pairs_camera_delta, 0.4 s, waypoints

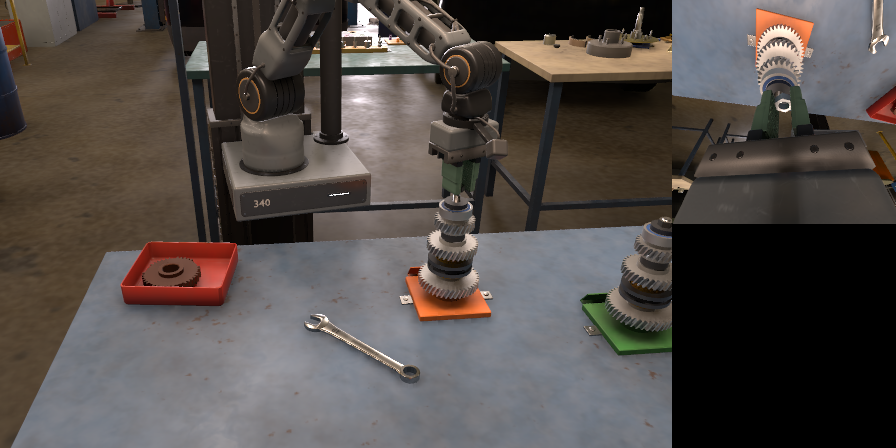R 202 -68 966, 0 88 47, -89 21 -40, 18. Base. Camera 636, 0 -88 -47

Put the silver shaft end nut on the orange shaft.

position x=+3 y=-2 z=+16 rotation rx=+0.1 ry=-2.7 rz=-1.4 grip=-8 | base forward=+0 left=+0 turn_left=+0.0
